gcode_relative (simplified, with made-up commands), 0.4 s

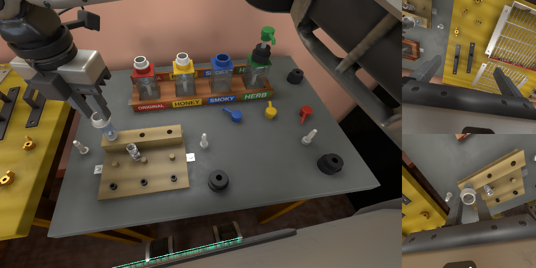R 381 142 936, 0 0 -100, -31 -95 0, 28. L 412 372 1106, 0 0 -100, 0 100 0, 110. Base. Head -11 56. Camera 110 -14 1210, 55 -11 -83, -20 -98 0

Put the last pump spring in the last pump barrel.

T1 G91 G1 X-18.4 Y-19.3 Z23.0 A0.0 B0.0 C6.1 S27.9
